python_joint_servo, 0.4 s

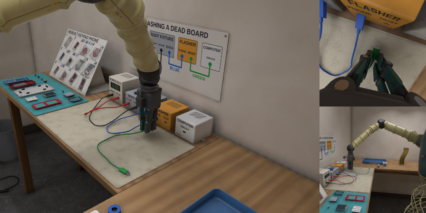R joints 118 31 24 84 129 48 34, 843 -353 846, 1 0 -100, -18 -98 -1, 15. Torso joints 642. Camera 73 -952 1371, 74 53 -41, 59 -80 4
arm.servo_j([2.065, 0.542, 0.424, 1.471, 2.252, 0.845, 0.593])
arm.gripper.move(0.015)
torso.move(0.642)

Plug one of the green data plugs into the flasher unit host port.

arm.servo_j([2.025, 0.535, 0.455, 1.387, 2.271, 0.884, 0.548])
arm.gripper.move(0.000)
